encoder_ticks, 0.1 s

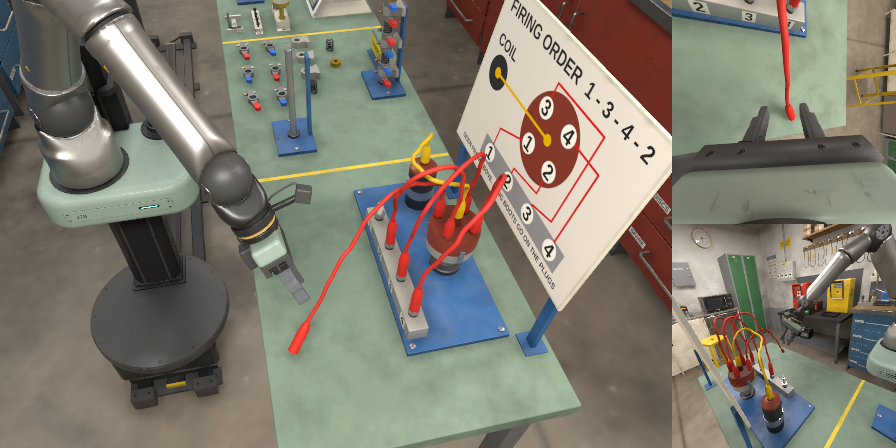R joints -34 25 6 110 7 15 -63, 487 388 110, 35 38 -86, 92 3 39, 44. Torso joints 471. Base. Camera 978 342 832, -64 14 -76, 21 98 1
1658,2337,2120,3295,2123,2213,1330,44,471,0,0,2048

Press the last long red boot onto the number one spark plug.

1640,2377,2081,3245,2064,2280,1305,44,471,0,0,2048
